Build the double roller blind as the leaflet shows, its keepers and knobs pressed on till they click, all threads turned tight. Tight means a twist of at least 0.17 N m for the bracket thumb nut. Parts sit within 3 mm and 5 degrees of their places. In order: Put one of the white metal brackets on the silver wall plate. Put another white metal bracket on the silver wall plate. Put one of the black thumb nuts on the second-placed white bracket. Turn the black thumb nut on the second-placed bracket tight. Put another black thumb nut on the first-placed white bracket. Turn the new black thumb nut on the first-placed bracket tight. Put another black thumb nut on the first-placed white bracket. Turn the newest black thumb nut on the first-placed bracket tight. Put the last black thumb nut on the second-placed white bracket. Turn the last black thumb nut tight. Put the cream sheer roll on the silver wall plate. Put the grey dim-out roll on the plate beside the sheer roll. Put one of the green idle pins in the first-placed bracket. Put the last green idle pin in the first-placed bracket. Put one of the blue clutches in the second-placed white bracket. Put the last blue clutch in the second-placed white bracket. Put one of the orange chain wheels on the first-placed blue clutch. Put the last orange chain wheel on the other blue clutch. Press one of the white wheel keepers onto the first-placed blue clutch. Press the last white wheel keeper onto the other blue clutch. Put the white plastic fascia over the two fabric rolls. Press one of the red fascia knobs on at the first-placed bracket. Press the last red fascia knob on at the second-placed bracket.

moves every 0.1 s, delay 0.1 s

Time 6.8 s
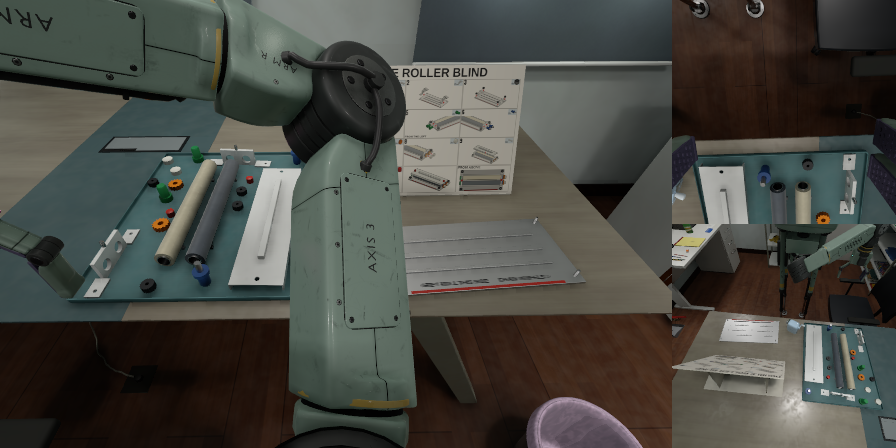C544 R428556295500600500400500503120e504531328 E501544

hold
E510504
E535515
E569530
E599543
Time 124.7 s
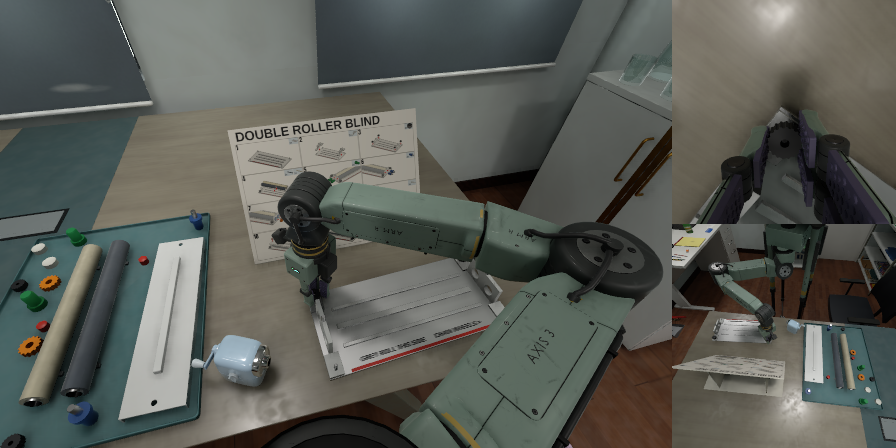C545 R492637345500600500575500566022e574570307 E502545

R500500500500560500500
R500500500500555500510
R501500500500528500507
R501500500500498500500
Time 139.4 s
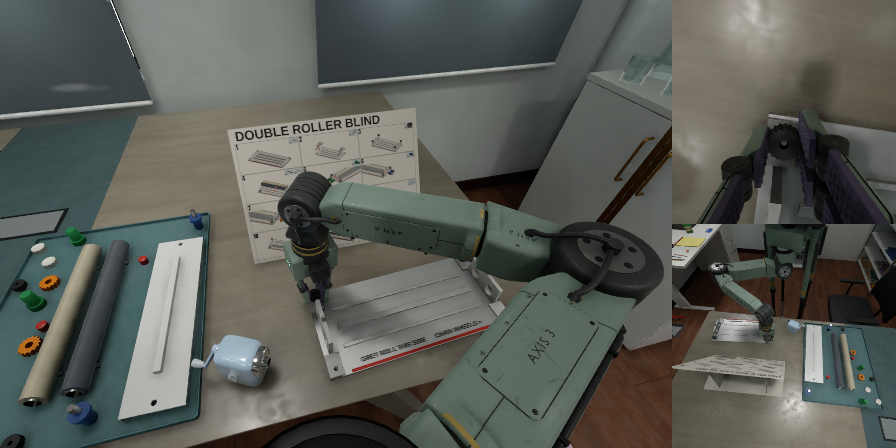C545 R491637345500600501595500533022e574570307 E502545

R500500499499533500500
R500500500500522500500
hold
hold
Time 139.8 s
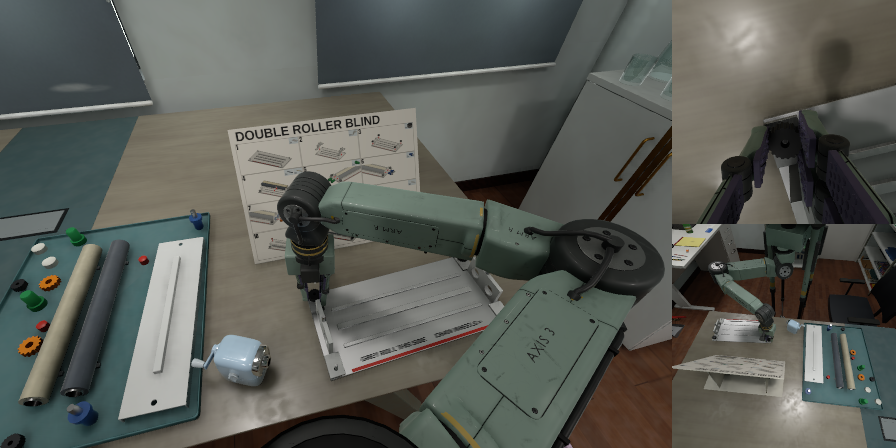C545 R491637345500600500600500502021e573569307 E502545

hold
R501500500500501500510
R501500500500501500507
hold
hold
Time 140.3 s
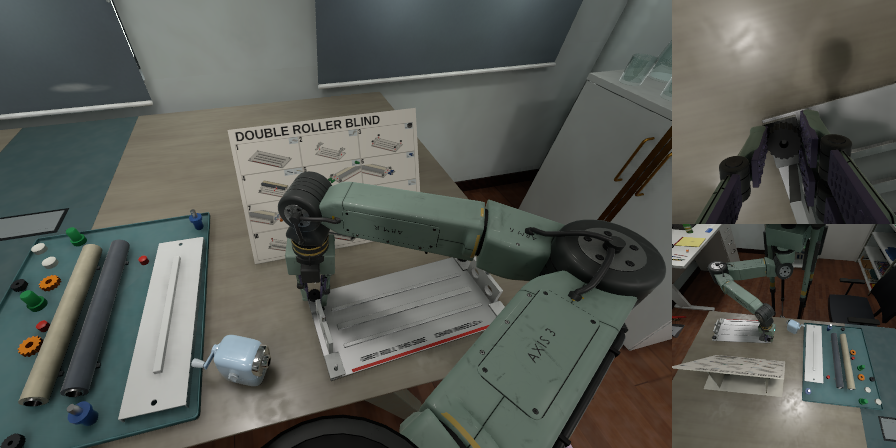C545 R492637345500600500600500501028e574569307 E502545

R499500500500490500500
R499500500500472500500e498504502
R500500500500460500500
R500500500500456500500
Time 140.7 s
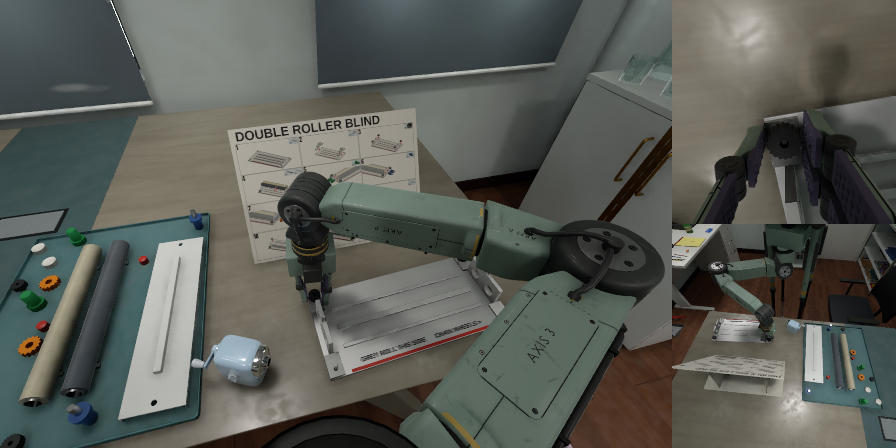C545 R491637345500600500596500527028e573571307 E502545

R500500500500456499500
R500500500500456499500
R500500500500465500500
R500500500500482501500
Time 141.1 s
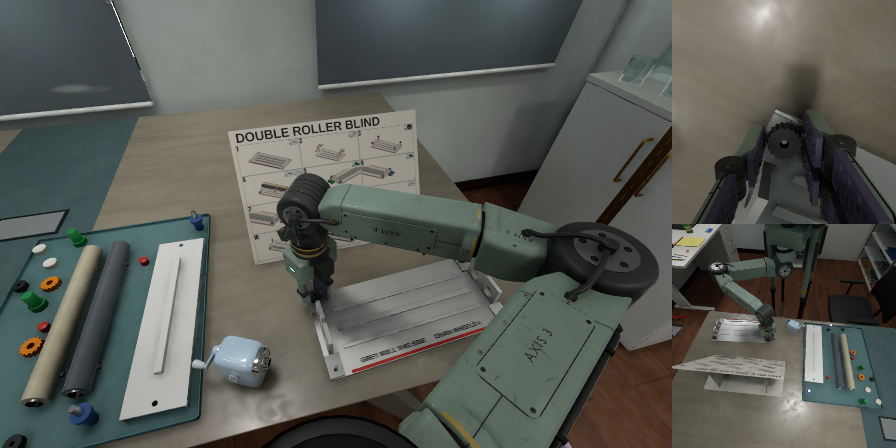C545 R492638345501600500561500579028e573570307 E502545

R500500500500495500500
hold
R500500500500500500479
hold
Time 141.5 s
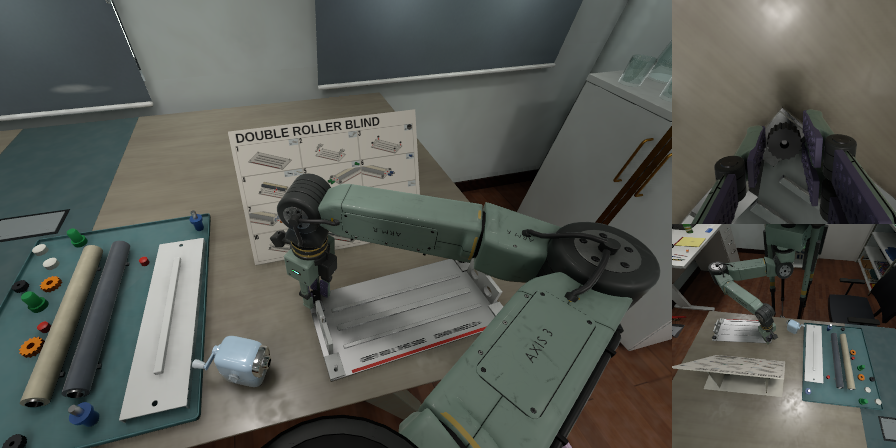C545 R492638345500600500554500584028e573570307 E502545

hold
hold
hold
hold
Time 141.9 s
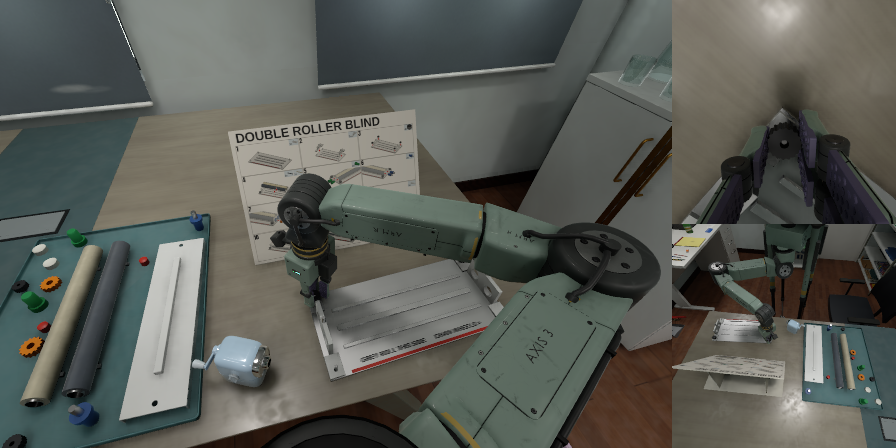C545 R492638345500600500554500584022e573571307 E502545

R500500500500508500500
R500500500500521500500e500502500
R500500500500531500500
R500500501500533500500
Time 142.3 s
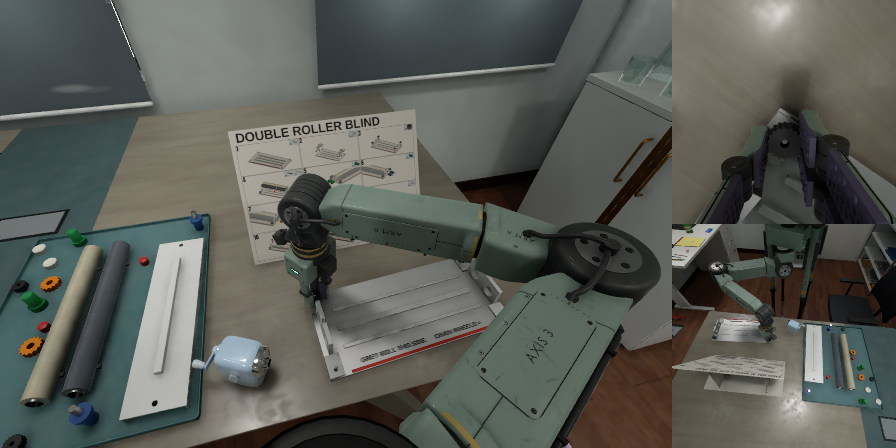C545 R491637345500600500569500572022e573571307 E502545

R500500501500534500500
R501500500501534500500
R501500500501534500500
R500500499500533500500e500502500
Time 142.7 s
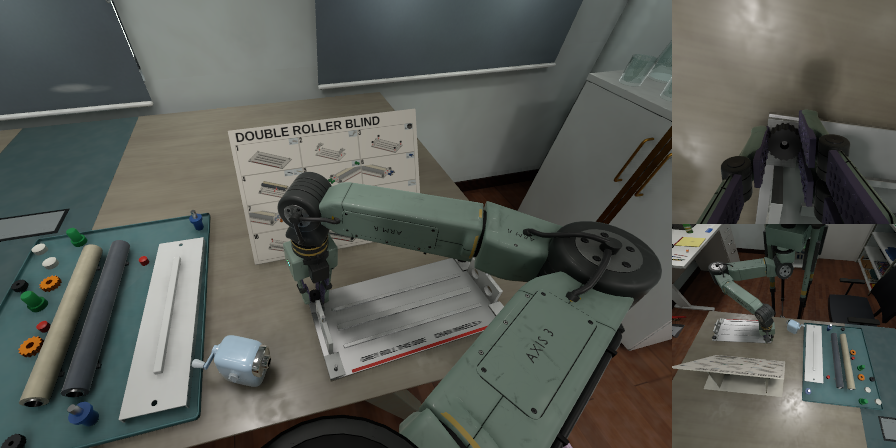C545 R492637345500600501595500532022e574570306 E502545

R500500500499527500500
R500500501500514500500
hold
R501500500
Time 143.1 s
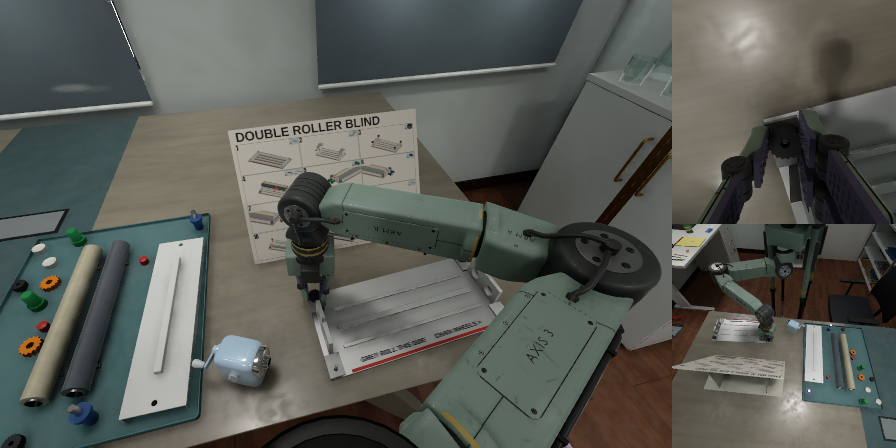C545 R491637345500600500600500502021e573570307 E502545

hold
R501500500500501500510
R501500500500501500508
hold
hold
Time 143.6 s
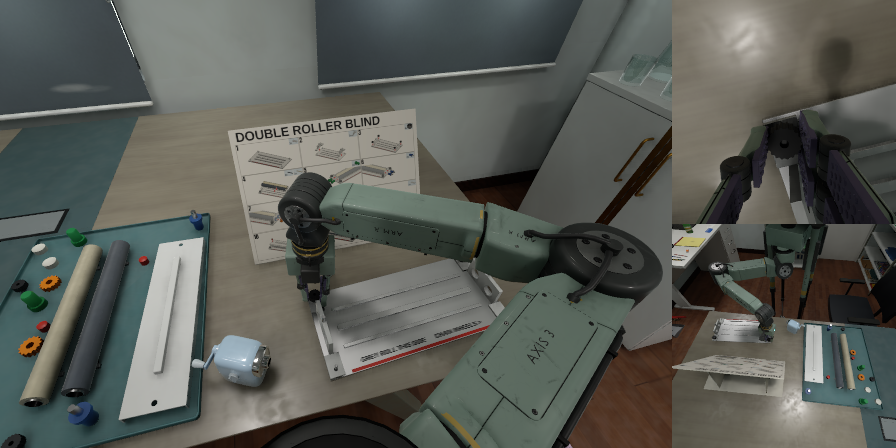C545 R492637345500600500600500501029e574570306 E502545

hold
hold
R499488500
R498477500500499500510
R491473502500497500500
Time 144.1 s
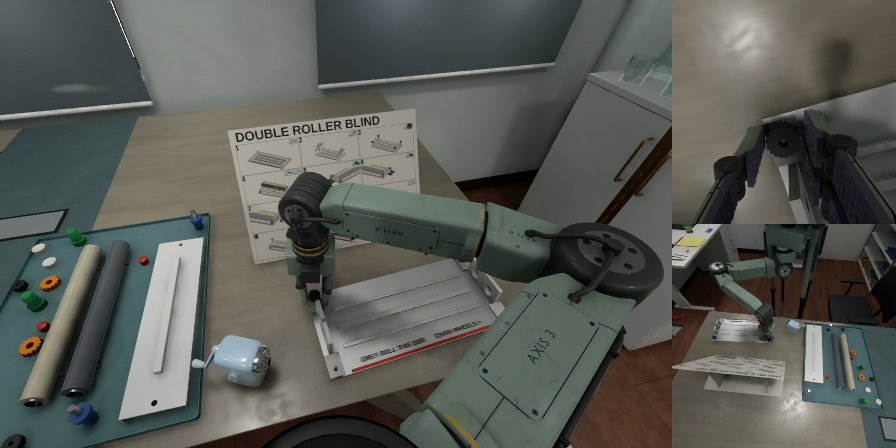C545 R492634345500600500600500501029e573568306 E502545

R480478504500495500500
R464487507500491499500
R451494510500487499500
R445498511500485500500
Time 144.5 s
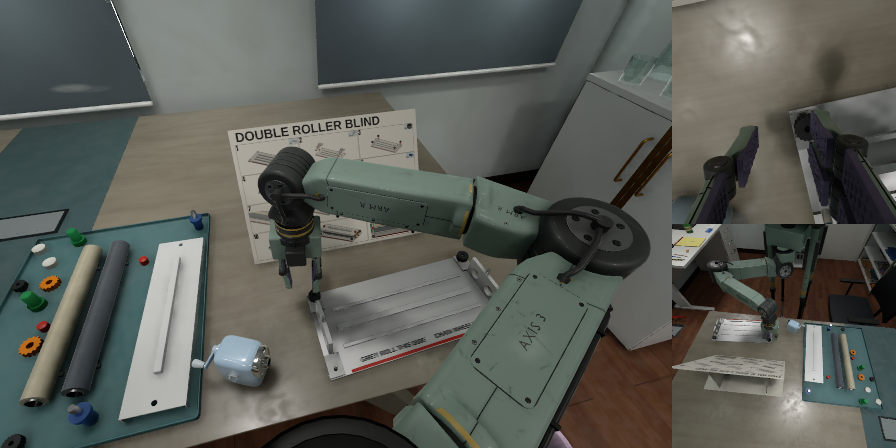C545 R480626347500600500599500512039e562564317 E502545

R444498511500485501500e453503535
R444497511500485501500e450503532
R443497512500485500500e450501528
R445498511500485500500e448502524
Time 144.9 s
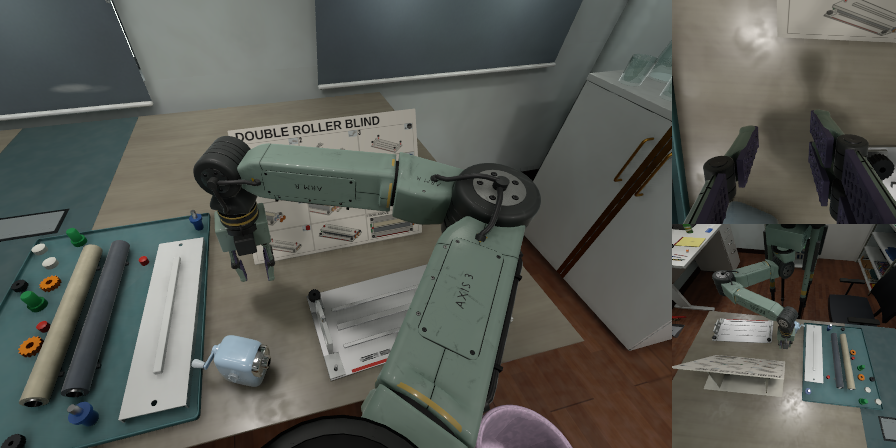C545 R457625352500600500594500533039e541565331 E502545

R445498511501485501500
R443498512501485501500
R444498512501485501500
R445498512501485500500
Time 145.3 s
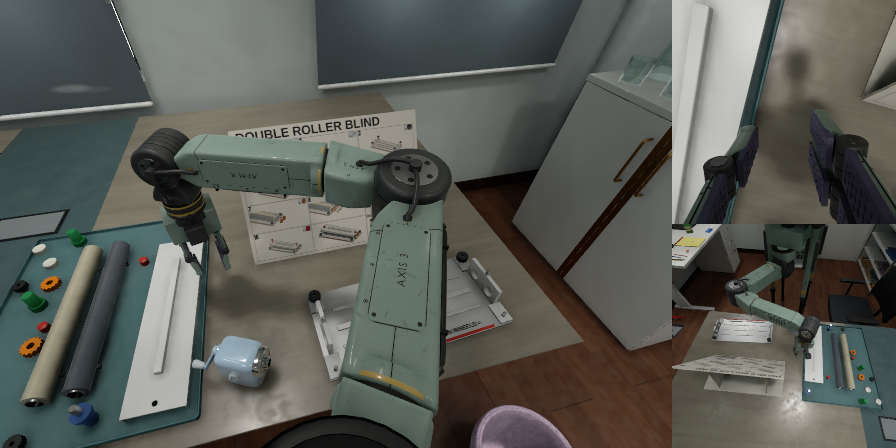C545 R433625357501600499585500553039e518565339 E502545

R445498512501485500500
R443498512500485501500
R445498512501485501500
R447498511501485501500
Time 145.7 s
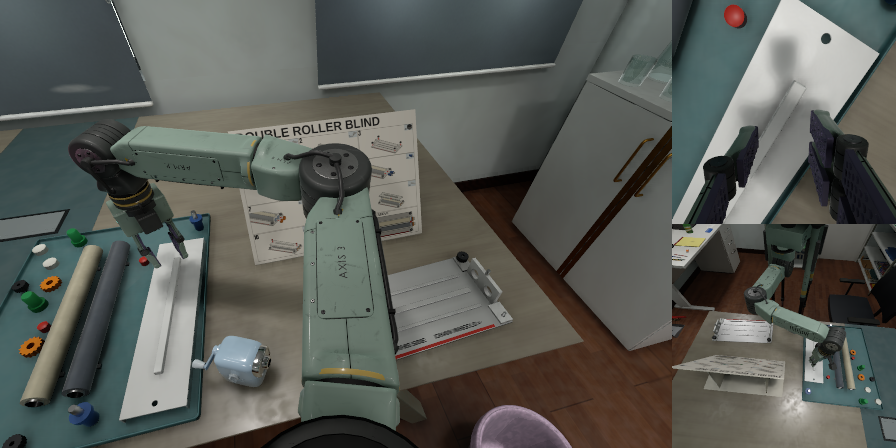C545 R409624362501600499571500571039e493566339 E502545

R451498510501487501500
R461498509501490501500
R474499507501493501500
R488500504
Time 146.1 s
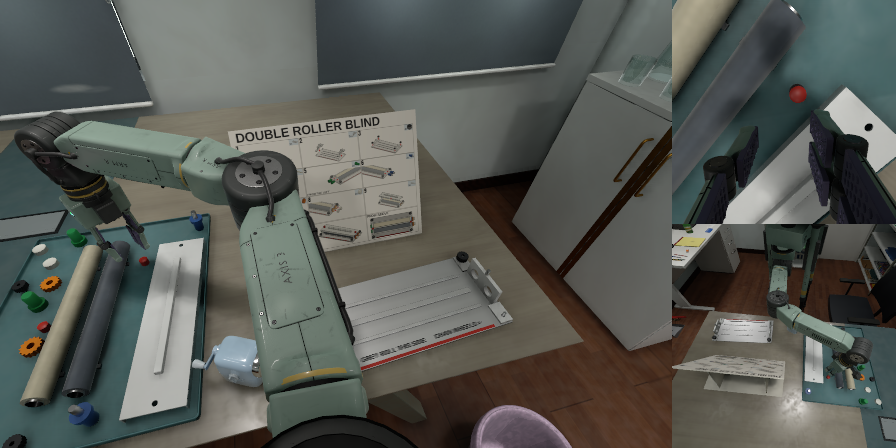C545 R391623365501600499558500582039e474566335 E502545

R497500502501499500500
hold
hold
B501500501
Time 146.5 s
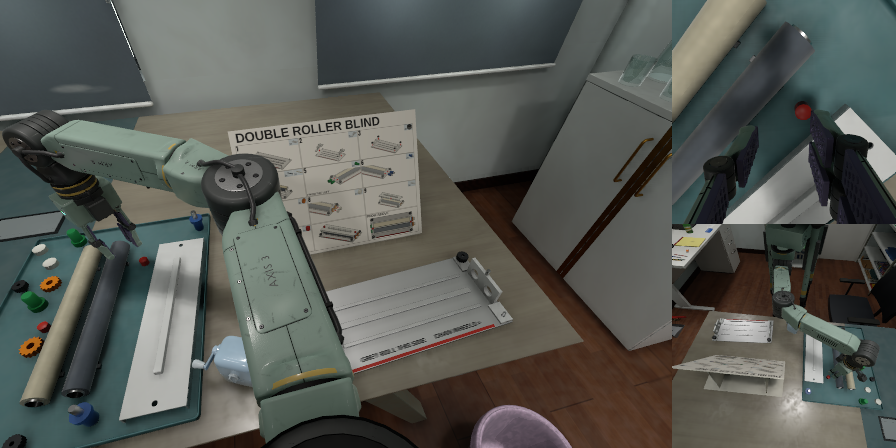C545 R389623366501600500556500583039e473566335 E502545

B506503510
B515509526
B525516544
B532521555
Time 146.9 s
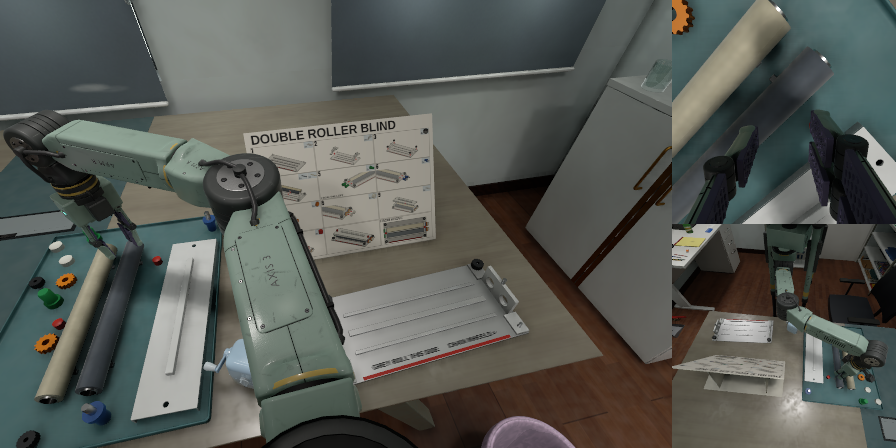C545 R389622366500600500556500583039e473566335 E502545

R499502500 B535523560
B534522559
B528518550
B520512535
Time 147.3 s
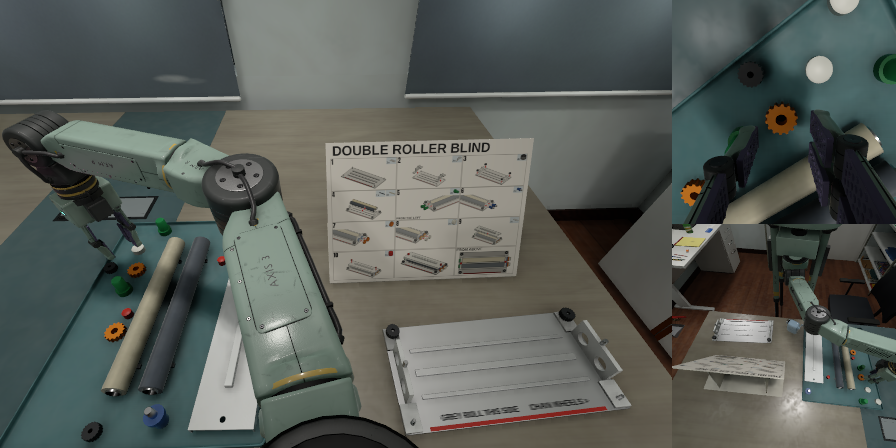C545 R389623366501600500556500583039e473566334 E502545

B509505516
hold
hold
hold
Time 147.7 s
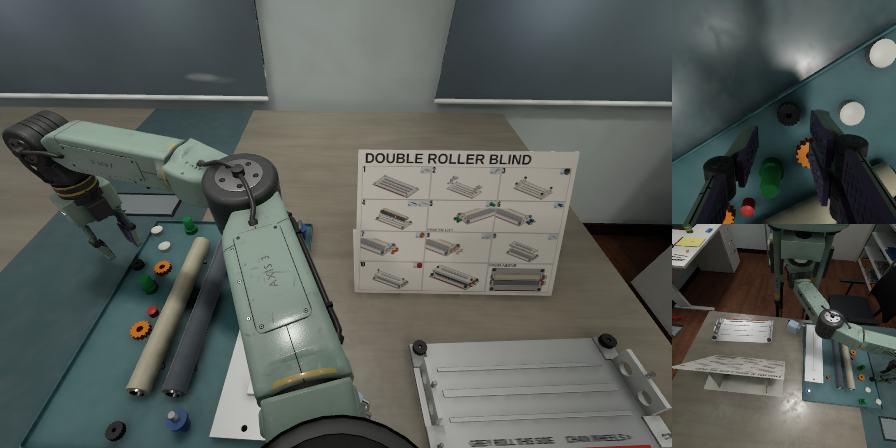C545 R389623366501600500556500583039e473566335 E502545

hold
hold
hold
R501513502
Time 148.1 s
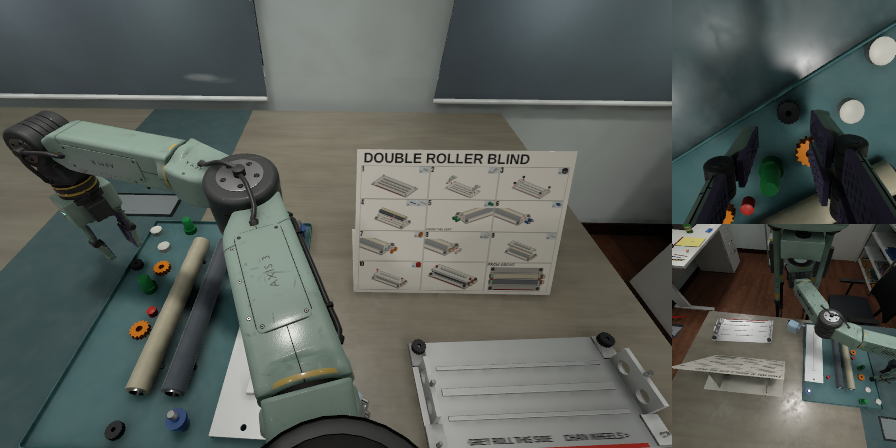C545 R389623366501600500556500583039e473566335 E502545

R501526504
R501530503
R500522502
R501519500
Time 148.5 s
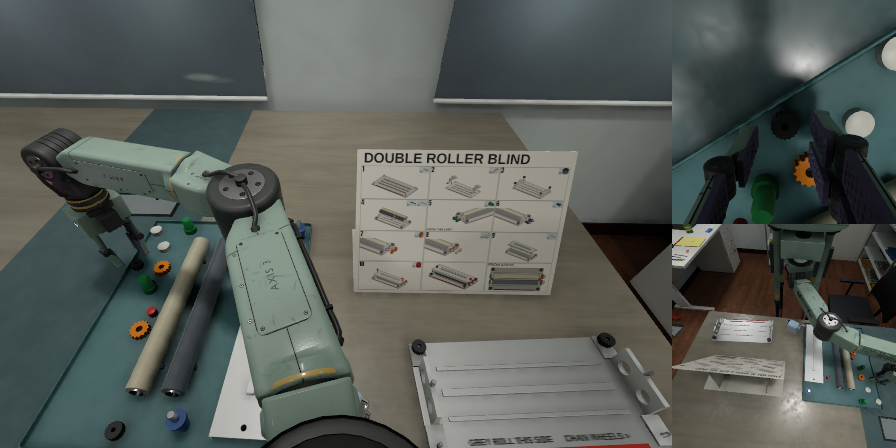C545 R389633367501600500556500583039e473571335 E502545

R501516500
R500510500
R500503500500500501500
R500499500
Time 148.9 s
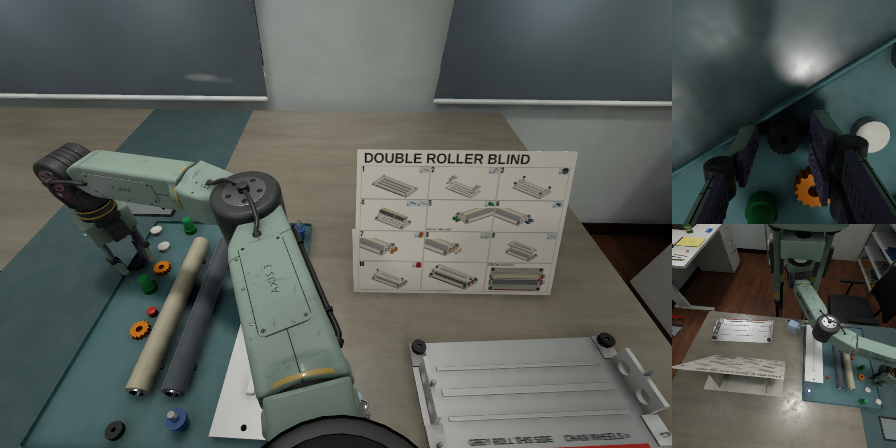C545 R389638367500600500556500583039e474573336 E502545

R500499501500500500460
hold
R500500500
hold
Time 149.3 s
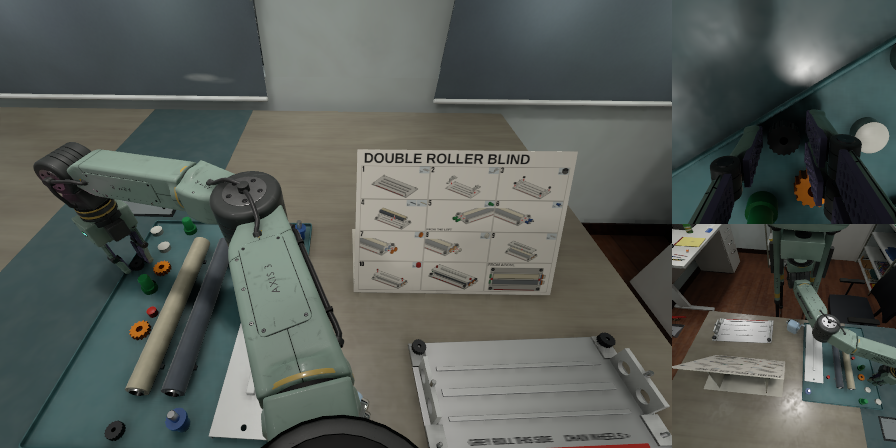C545 R389638367500600500556500583025e474573336 E502545

hold
hold
hold
hold
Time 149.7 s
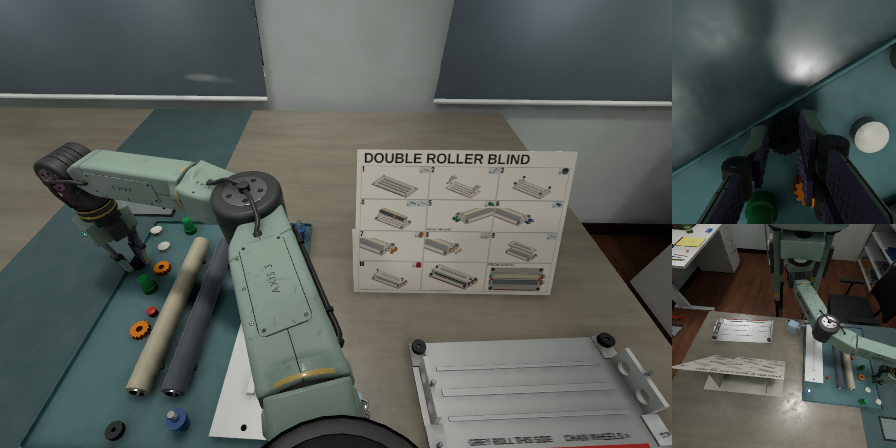C545 R389638367500600500556500583021e474573336 E502545

hold
hold
R501488500
R504476499
R518472495500502500500
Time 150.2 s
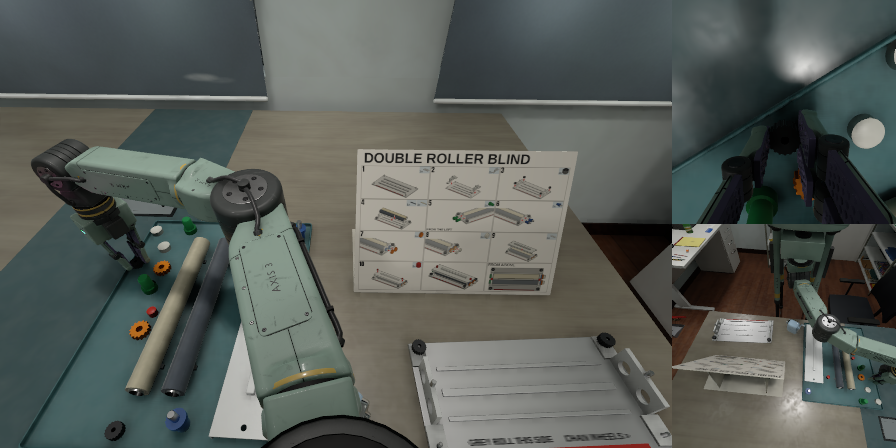C545 R390633367500600500556500583021e475571336 E502545

R534476491500503500500
R547479489500503500500
R552481487499504500500
R554484486498504500500
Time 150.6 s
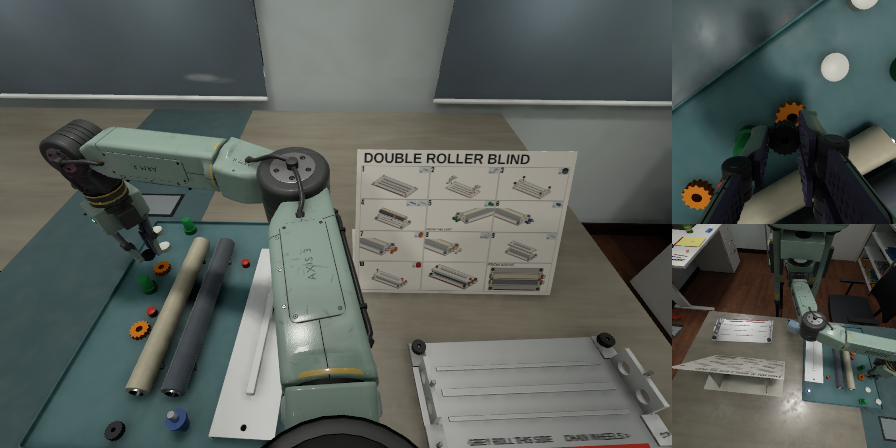C545 R407623363499600501560499580021e495565340 E502545

R555486486498504499500
R557487486499504499500
R558489485499504499500
R557490485499504499500e554498489
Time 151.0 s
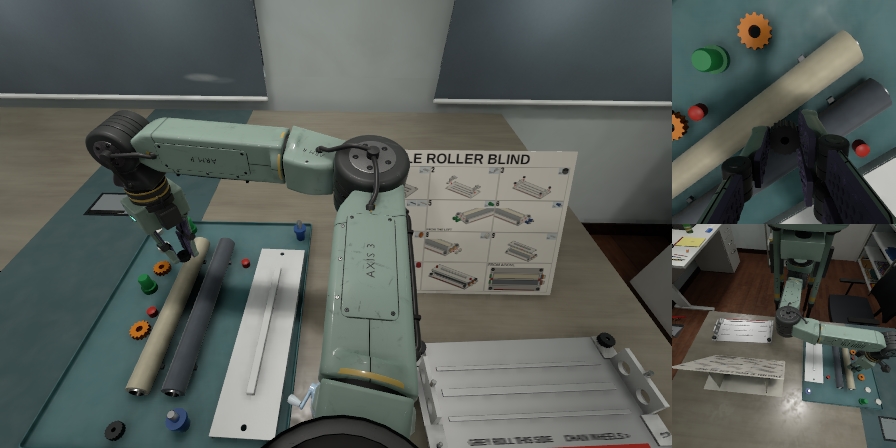C545 R431618357499600501564500576021e520561338 E502545

R558491485499505499500
R557492485499505499500
R558493485499504499500
R558495485499504500500
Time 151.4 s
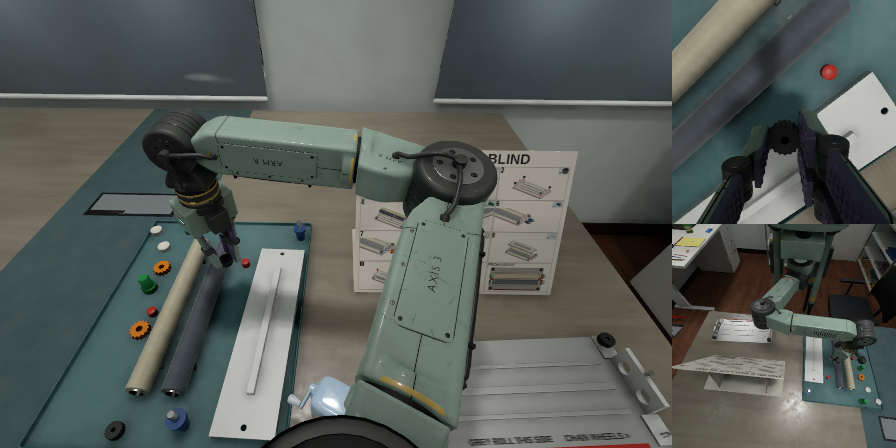C545 R455614350500600501569499572021e543560330 E502545

R558496485499504500500
R558497485499504499500
R558497485499504499500
R558499485499505499500e545508458
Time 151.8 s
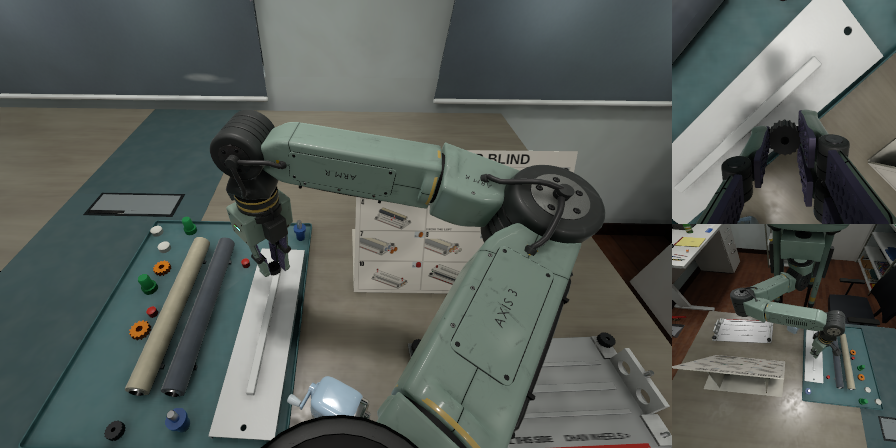C545 R479612344500600501574500568021e565560315 E502545

R558501485499505500500
R556504486499504500500
R552505487499503499500
R541505490499503499500
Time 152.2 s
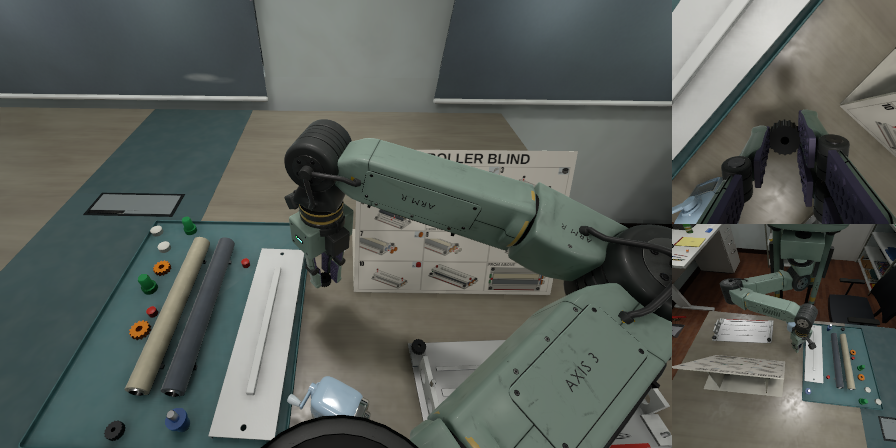C545 R503613338500600500577500563021e581564294 E502545

R528504493
R513502496
hold
hold
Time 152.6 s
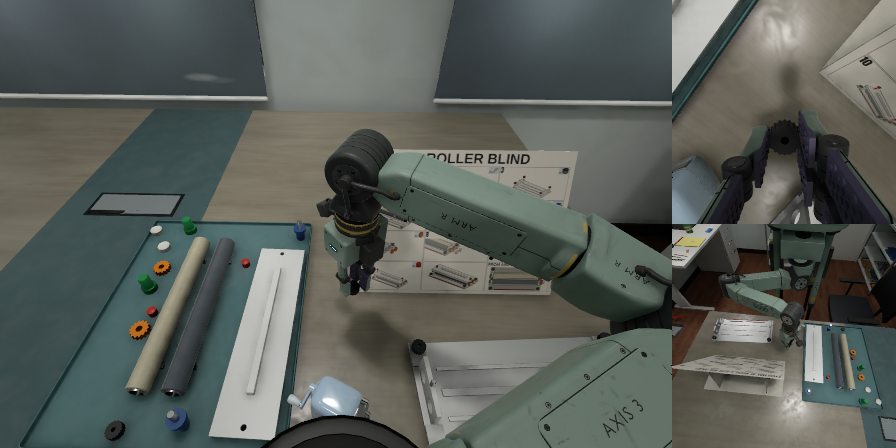C545 R510614336500600500578500562021e585566287 E502545

R500500501500501500500
hold
R500500500
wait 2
B496500497
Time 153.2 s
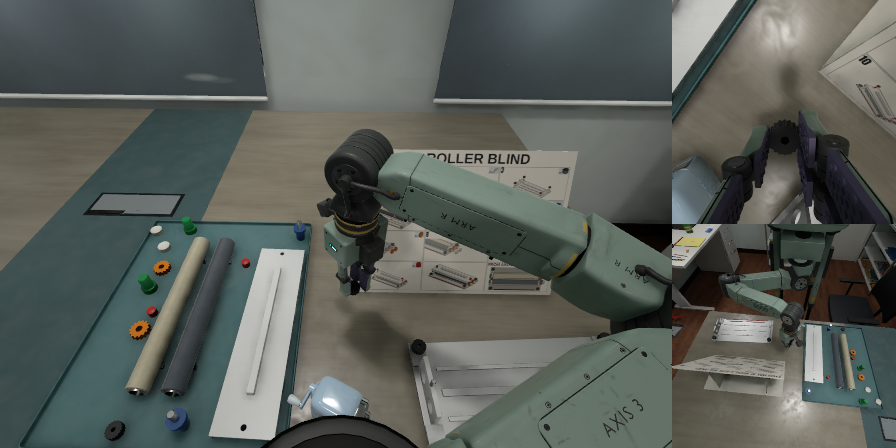C545 R510614336500600500579500561021e585566287 E502545

B486499489
B472498479
B458498468
B447498460
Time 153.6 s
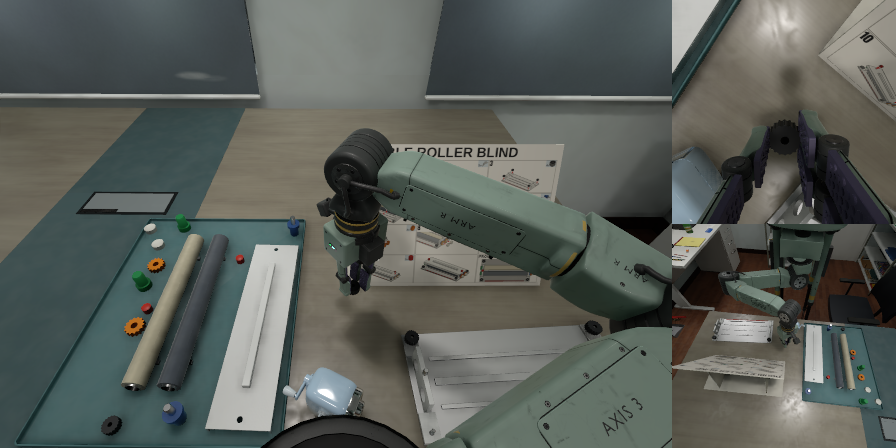C545 R510615336500600499579500561021e586566283 E502545

B440498455
B437497453
B441498455
B447498460
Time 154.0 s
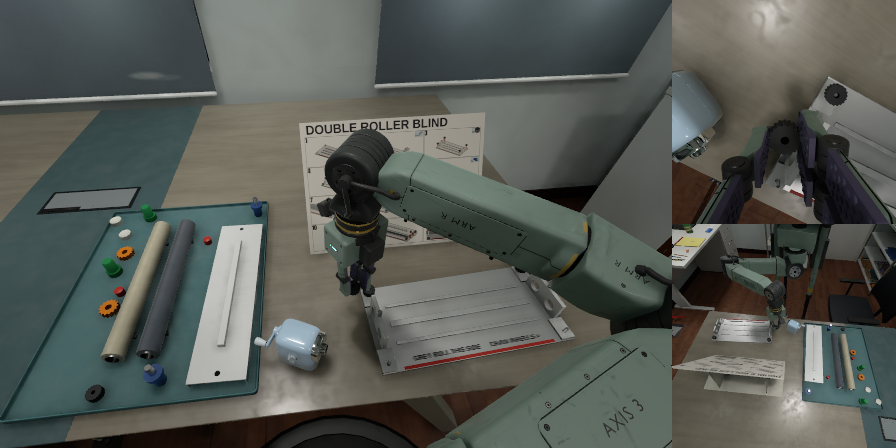C545 R510614336500600500579500561021e587566283 E502545

B457498467
B471499477
B486500488
hold
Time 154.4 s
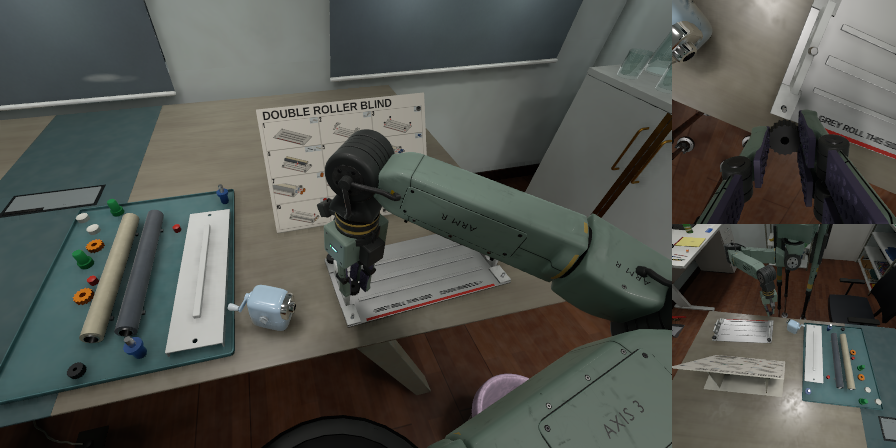C545 R510614336500600500579500561021e585566287 E502545

hold
hold
hold
hold
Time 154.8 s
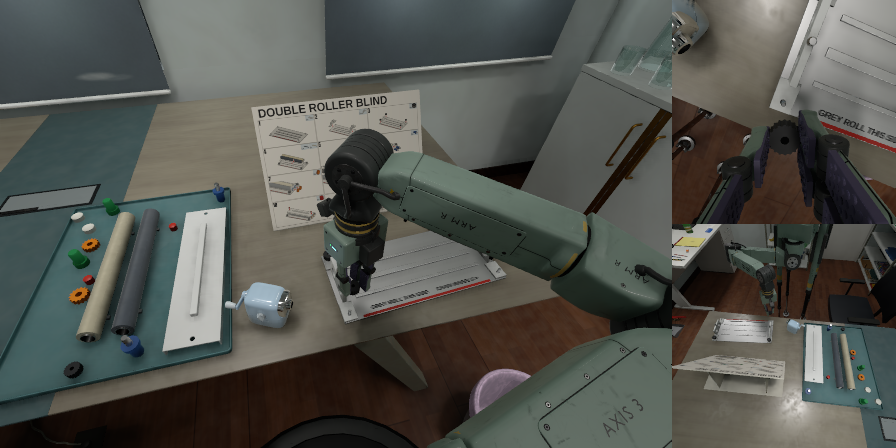C545 R510615336500600500579500561021e585566287 E502545

hold
R500507501
R499513501
R499514502
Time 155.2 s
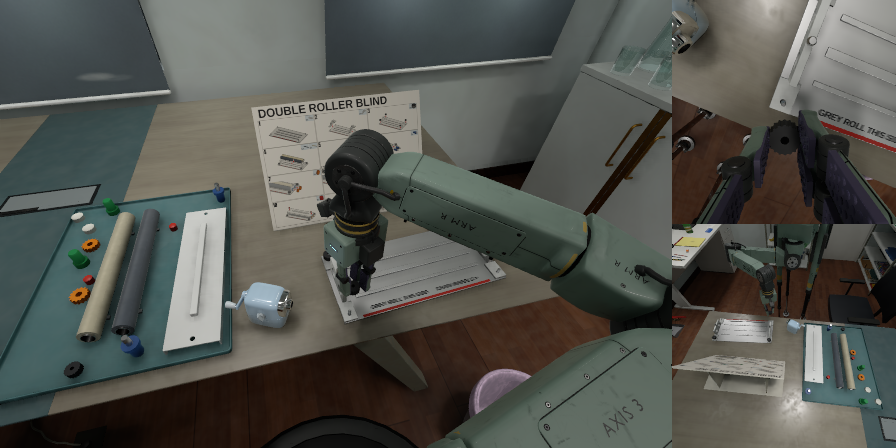C545 R510616336500600500579500561021e585567288 E502545

R499511501
R499506501
hold
R500500500500499500500
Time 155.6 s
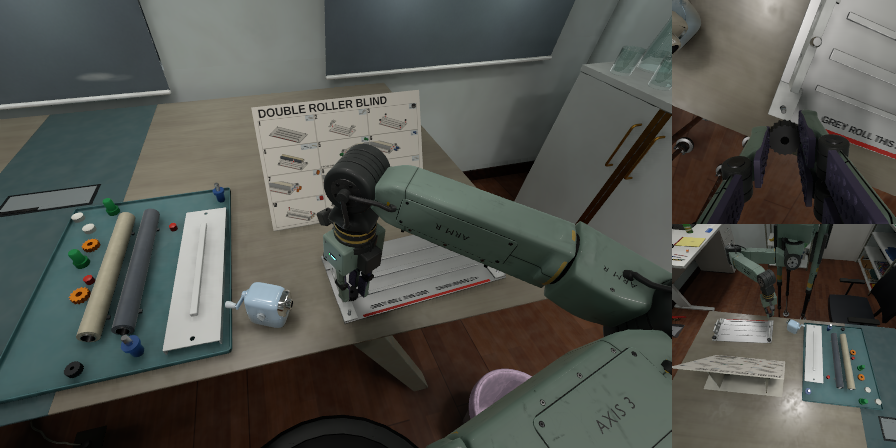C545 R510620337500600500579500561021e585569288 E502545

hold
hold
R500509500
R499518500
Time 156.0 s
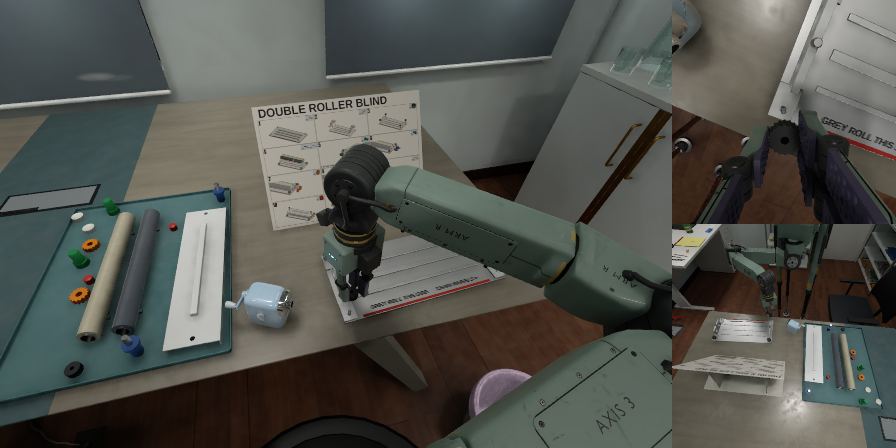C545 R510620337500600500578500562021e585569288 E502545

R499521500
R499519500
R499516499
R500512499
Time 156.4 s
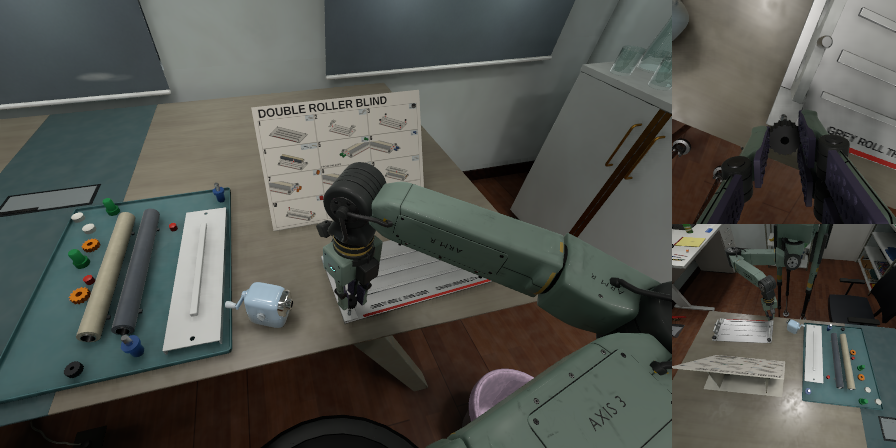C545 R509629337500600499578500562021e585573288 E502545

R500507500
hold
R500500500
hold
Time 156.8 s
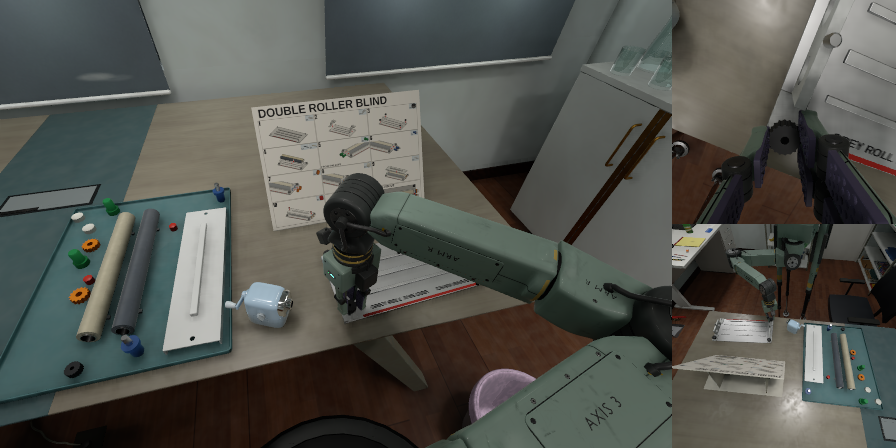C545 R509631336500600500578500562021e585574288 E502545

hold
R500502500
R500505500
R500506500
R500506500
